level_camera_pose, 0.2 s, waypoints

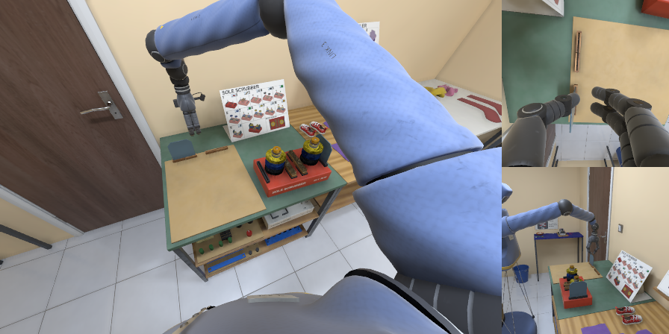R -275 493 704, 2 100 -7, 39 -7 -92, 19, tips 0 -21 176, 15 20 178, -15 20 178. Head -12 47. Camera 1451, 0 73 68, 100 0 0
R431623426502600493539493408019t500500500i500500500m500500500 E500500

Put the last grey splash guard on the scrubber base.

R419627427502600494535493407019i500499500
